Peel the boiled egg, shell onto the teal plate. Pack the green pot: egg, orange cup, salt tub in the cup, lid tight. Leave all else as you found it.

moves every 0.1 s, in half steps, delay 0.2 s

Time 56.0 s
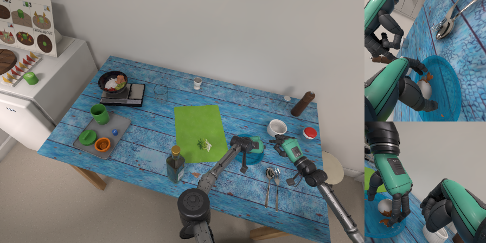C556 R611700360466567566470426560000t521544580i517548625m506544574r490540566l478538560e670694238 L590722358499592540400500499074t515498624i524409625m506409626r490461563l479461558e515658277

L501474490r500499501
L501462486r500499501
L499454482r500499501
L500442477r500499501
L500436477
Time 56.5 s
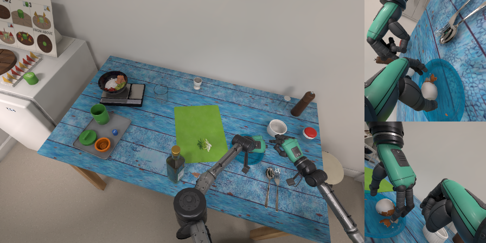C556 R611700360466567566470426560000t521544580i517548625m506544574r490540566l478538560e670694238 L590714355499591540400500499073t515497624i524409625m506409626r490460565l479461559e511655277

L500458484500500500500e479476500
hold
hold
hold
hold
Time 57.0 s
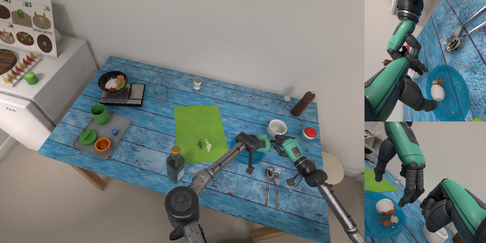C556 R611700360466567566470426560000t521544580i517548625m506544574r490540566l478538560e670695238 L590706352499591541400500499073t515497624i524409625m506409626r490460566l479461559e507650277

hold
L502498499
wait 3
R540476502 L509504504507476505500t500499500
R583450503e572466500 L518510508515452510500t500495500i499502500m500502499
R600438502e588450500 L527512507518442511500t500498500i500502500m500502500
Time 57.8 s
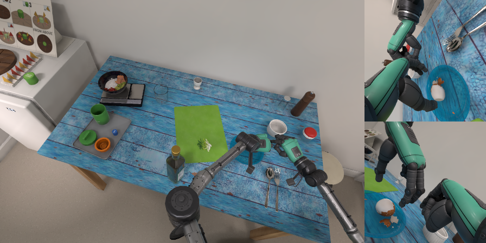C556 R614699360467567566470426560000t521544580i517548625m506544574r490540566l478538560e673693238 L591706352495591542400499492073t515497624i524409625m506409626r490460566l479461559e507650277

R593444502 L527512510518440511500t500498500m500501500
R557464502 L525514511518440511500t500492500i500505500m500504500r500500499l500500499
R517486502 L521514513518440511500t500498500i500501500m500501500r500500501l500500501
L521512516518440511500t500493500i500504500m500504500r500500499l500500499
L522512515519440512500t500504500i500499500m500501500r500500501l500500501
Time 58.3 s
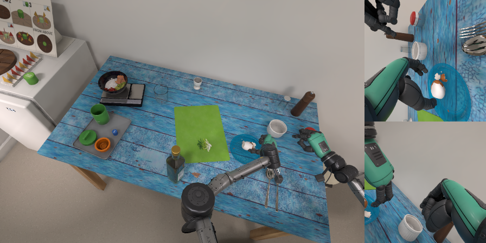C556 R632688360466567566470426560000t521544580i517548625m506544574r490540566l478538560e689683237 L596709355462582543419494441062t515490625i524414625m506412625r490460565l479461559e521653280

L524514514519440512500m500500499
R502500499 L523512512518444511500m500499500
L513506506511466507500
L504502500506488503500
L497500499
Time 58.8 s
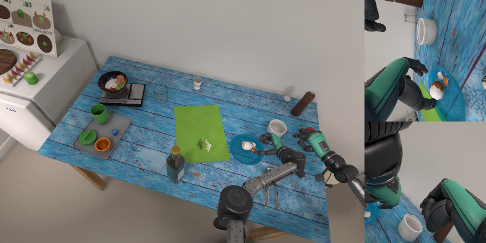C556 R632688360466567566470426560000t521544580i517548625m506544574r490540566l478538560e689683237 L601712358437572530456499410066t515494625i524413625m506413625r490460566l479461560e548657279

L497498499501500502500
hold
hold
L500500500
L489510504
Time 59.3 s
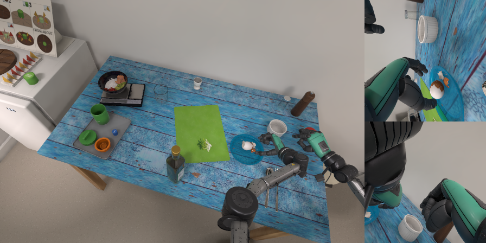C556 R632688360466567566470426560000t521544580i517548625m506544574r490540566l478538560e689683237 L600712358437571530457500410066t515494625i524413625m506413625r490460566l479461560e549657279

L469528513
L460538518
L466534517
L475528512
L480520509
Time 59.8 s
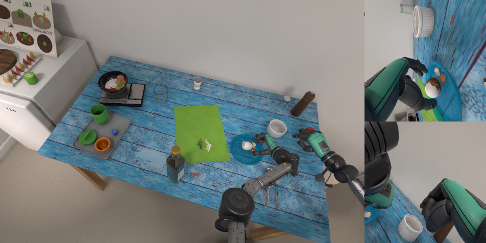C556 R631688360466567566470426560000t521544580i517548625m506544574r490540566l478538560e689683237 L594719361436571530457500410066t515494625i524413625m506413625r490460566l479461560e546659278

L487512505
hold
hold
hold
Lt500495500i500505500m500505500
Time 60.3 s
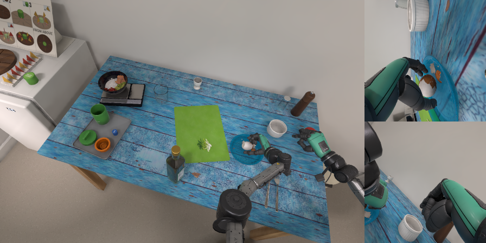C556 R632688360466567566470426560000t521544580i517548625m506544574r490540566l478538560e689683237 L591722363437571530457500410066t515494625i524413625m506413625r490460566l479461560e545660278

hold
Li500505500m500505500
Lt500496500i500505500m500505500
Lt500496500i500505500m500505500
Lt500496500i500505500m500505500
Lt500496500i500505500m500505500
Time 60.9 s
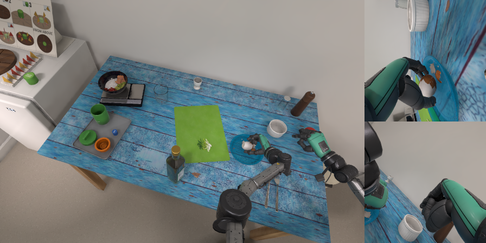C556 R632688360466567566470426560000t521544580i517548625m506544574r490540566l478538560e689683237 L591722363437571530457500410051t515487625i524421625m506421625r490460566l479461560e545660278

Lt500496500i500505500m500505500
Lt500496500i500505500m500505500
Lt500495500i500505500m500505500
Lt500501500i500500499m500505500
Lt500496499i500502499m500501499
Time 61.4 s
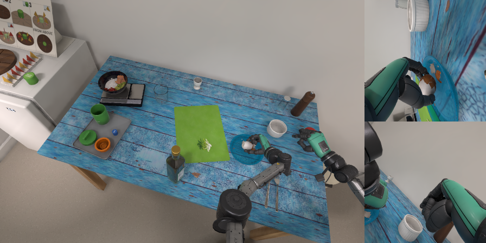C556 R632688360466567566470426560000t521544580i517548625m506544574r490540566l478538560e689683237 L591722363437571530457500410040t515483625i524427626m506428626r490460566l479461560e545660278

Lt501490498i499504499m500503498r500500498l500500498
Lt501484497i499507499m500505498r500500497l501500497
L500496500t501485497i499508499m500506498
L500490500m500507498r500500497l501499497
R481508499 L497488499496498486500t501486498r500500497
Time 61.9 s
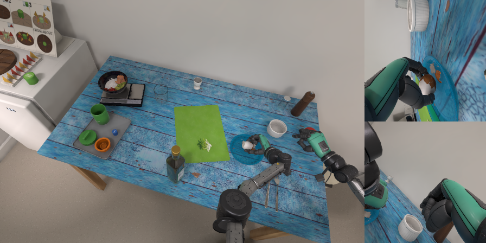C556 R632688360466567566470426560000t521544580i517548625m506544574r490540566l478538560e689683237 L591722363437571530457500410038t515481624i524428625m506429625r490460564l479461557e545660278

R450526497 L494488497492490458500l500500498e446496506
R425540497 L486488496488484440500i499508499r500500497l500500498
R417544497 L485488497487484434500
R417544497 L485492497486484432500r500500497l500499498
R419542496 L487492498487484434500
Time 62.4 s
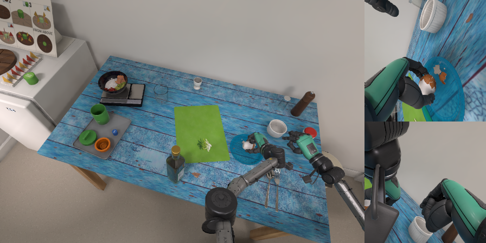C556 R618695360466567566470426560000t521544580i517548625m506544574r490540566l478538560e677691238 L590720362466592519467507406038t515482624i524428626m506429625r491460559l479460554e531661278

R421542495 L488494495485484435500
R421542495 L485496495485484435500i499508498r499499499l500499498e441522474
R438532496 L485498495487484434500e445524469
R469514499 L485500495487484434500e455528466
R493502500 L487502494487484434500r500499499e463530464
